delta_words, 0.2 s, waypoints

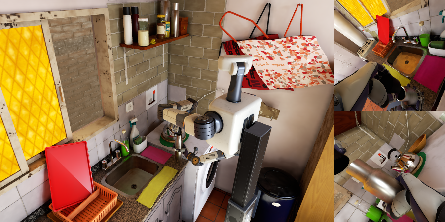R 71 1079 1470, -98 -8 19, 19 -4 98, 14, tips 14 23 122, 21 56 121, 4 47 120, -13 54 120, -28 78 109. L 92 907 1447, 0 100 0, 83 0 55, 45, tips 15 -16 124, 20 -76 125, 4 -77 125, -13 -68 121, -28 -83 110. Base. Camera 1211, 1 46 89, 100 -1 0

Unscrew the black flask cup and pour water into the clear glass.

R right 36 up 4 away 28 tipnear 7 cw 4 tipleft 2 close 13t503534490i499483493m501496498r500498499l500499500 L right 1 up 11 near 1 tipaway 0 close 15t503454482i500530491m501518495r501504499l500500500 B500500500
